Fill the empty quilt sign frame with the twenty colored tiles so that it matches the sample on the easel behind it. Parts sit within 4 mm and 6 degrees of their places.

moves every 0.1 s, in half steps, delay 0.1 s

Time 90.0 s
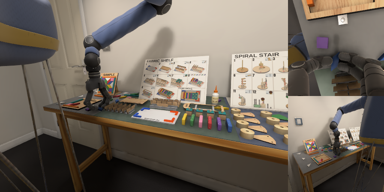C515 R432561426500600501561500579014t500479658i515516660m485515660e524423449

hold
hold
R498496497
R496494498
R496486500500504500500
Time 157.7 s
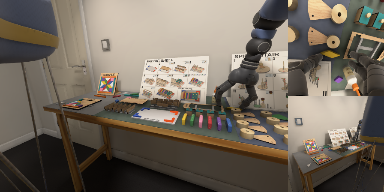C515 R601554401485596522406479527081t500447676i515551678m485551678e587419289

R496480493
R501478497502502496500
R502480496505506493500
R508486493507510484500
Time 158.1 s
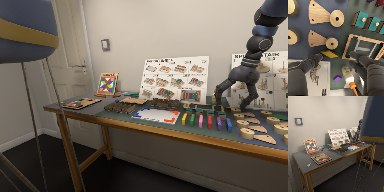C515 R602551400487596523406481528081t500447676i515551678m485551678e586419284

R512494489510514478500
R513498486514516476500e477518441
R514498485517518474500
R514498487517518474500
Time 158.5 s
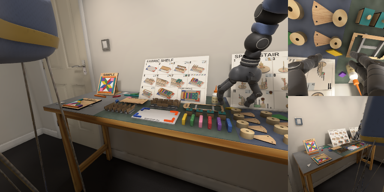C515 R605551399505595531407492537081t500447676i515551678m485551678e581422273

R512498489516516477500
R508498491512512481500
R506498494509508488500
R502498496
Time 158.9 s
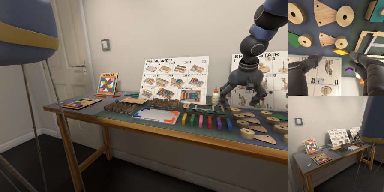C515 R608550397522590539411502546081t500447676i515551678m485551678e578424265

hold
R497498499502500499500
hold
R498496501
